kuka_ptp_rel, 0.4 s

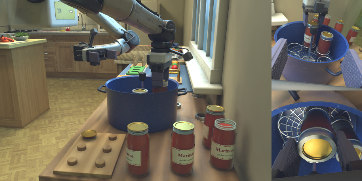R joints 81 42 -104 100 79 -71 76, 512 -210 167, 0 0 -100, -28 -96 0, 57. L joints 50 17 -121 132 -56 -92 -90, 273 -53 229, 82 -57 0, -57 -82 0, 86. Torso joints 406. Base. Camera 535 -1065 378, -13 95 -28, 99 13 0

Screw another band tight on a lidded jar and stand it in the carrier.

R: PTP_REL {A1 -1.73, A2 -0.58, A3 -0.28, A4 -1.74, A5 -0.68, A6 1.07, A7 -0.81}
R: GRIP(47.4)
